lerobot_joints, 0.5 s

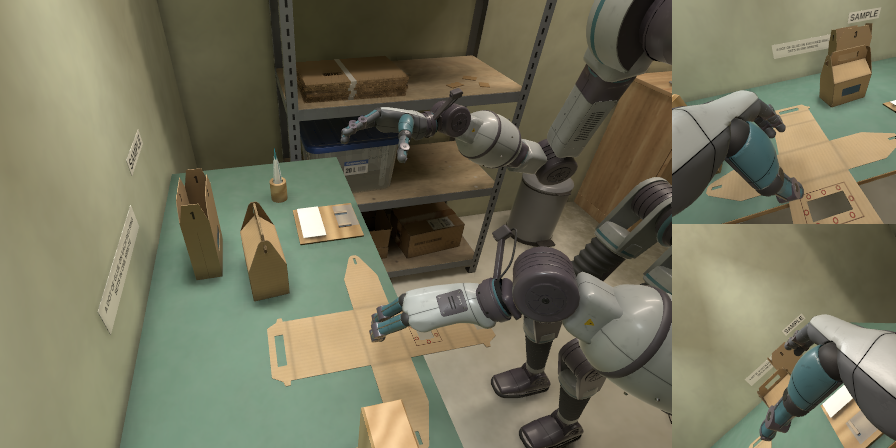R joints 9 17 7 131 -148 33 -114, 627 -220 253, 64 74 -18, 77 -62 19, 119, tips 21 -14 152, 30 130 154, 6 130 155. L joints 35 42 -25 118 34 -61 49, 669 169 100, 11 -41 -91, -99 -4 -10, 90, tips 21 -4 154, 30 -114 155, 6 -114 154. Torso joints 504. Base. Camera 895 598 697, -16 -77 -62, -98 21 0
{"right_j1.pos": 9.0, "right_j2.pos": 17.1, "right_j3.pos": 6.8, "right_j4.pos": 131.2, "right_j5.pos": -148.3, "right_j6.pos": 32.9, "right_j7.pos": -114.3, "right_grip.pos": 100, "right_thumb_x.pos": 21.4, "right_thumb_y.pos": -13.6, "right_thumb_z.pos": 151.9, "right_index_x.pos": 29.9, "right_index_y.pos": 129.6, "right_index_z.pos": 153.6, "right_middle_x.pos": 5.8, "right_middle_y.pos": 130.3, "right_middle_z.pos": 154.5, "left_j1.pos": 35.0, "left_j2.pos": 42.0, "left_j3.pos": -25.2, "left_j4.pos": 118.0, "left_j5.pos": 34.2, "left_j6.pos": -60.7, "left_j7.pos": 49.5, "left_grip.pos": 75, "left_thumb_x.pos": 21.4, "left_thumb_y.pos": -3.6, "left_thumb_z.pos": 153.7, "left_index_x.pos": 29.7, "left_index_y.pos": -114.1, "left_index_z.pos": 154.7, "left_middle_x.pos": 6.0, "left_middle_y.pos": -113.6, "left_middle_z.pos": 154.4, "t1.pos": 504.2, "forward.pos": 0.0, "left.pos": 0.0, "turn_left.pos": 0.0}

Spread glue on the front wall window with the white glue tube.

{"right_j1.pos": 9.0, "right_j2.pos": 17.3, "right_j3.pos": 6.8, "right_j4.pos": 131.1, "right_j5.pos": -148.1, "right_j6.pos": 32.8, "right_j7.pos": -114.3, "right_grip.pos": 100, "right_thumb_x.pos": 21.2, "right_thumb_y.pos": -13.5, "right_thumb_z.pos": 151.9, "right_index_x.pos": 30.0, "right_index_y.pos": 129.5, "right_index_z.pos": 153.6, "right_middle_x.pos": 5.7, "right_middle_y.pos": 130.2, "right_middle_z.pos": 154.5, "left_j1.pos": 38.7, "left_j2.pos": 35.2, "left_j3.pos": -30.7, "left_j4.pos": 109.7, "left_j5.pos": 31.2, "left_j6.pos": -59.4, "left_j7.pos": 46.3, "left_grip.pos": 75, "left_thumb_x.pos": 21.5, "left_thumb_y.pos": -3.0, "left_thumb_z.pos": 153.7, "left_index_x.pos": 29.7, "left_index_y.pos": -113.6, "left_index_z.pos": 154.8, "left_middle_x.pos": 5.0, "left_middle_y.pos": -113.4, "left_middle_z.pos": 154.4, "t1.pos": 504.1, "forward.pos": 0.1, "left.pos": -0.1, "turn_left.pos": 0.0}
